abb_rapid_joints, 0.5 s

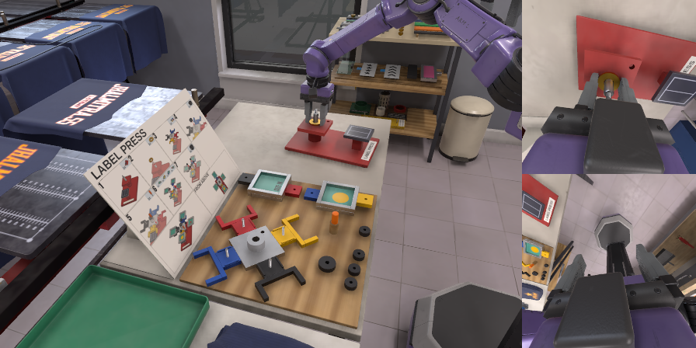R joints 128 20 89 102 89 115 -135, 359 11 389, 0 0 -100, 0 -100 0, 94. L joints 114 -1 -33 72 56 -63 -69, 575 421 89, 0 0 -100, -73 -68 0, 39. Torso joints 768. Base. Camera -416 963 693, 76 -27 -59, -35 -93 -4
T_ROB_R: MoveAbsJ [128.0,19.7,88.7,101.5,89.2,115.1,-135.5], vmax, fine, tool0;
T_ROB_R: g_MoveTo 94.0;
T_ROB_L: MoveAbsJ [114.0,-1.3,-32.9,71.7,55.7,-62.6,-69.1], vmax, fine, tool0;
T_ROB_L: g_MoveTo 38.9;
Set_torso [768.0];
Set_base [0.0,0.0,0.0];

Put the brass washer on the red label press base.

T_ROB_R: MoveAbsJ [128.0,19.6,88.6,101.3,89.2,115.2,-135.6], vmax, fine, tool0;
T_ROB_L: MoveAbsJ [112.9,-1.8,-33.9,71.2,57.5,-62.9,-69.8], vmax, fine, tool0;
T_ROB_L: g_MoveTo 28.9;
Set_base [-0.2,0.0,0.0];
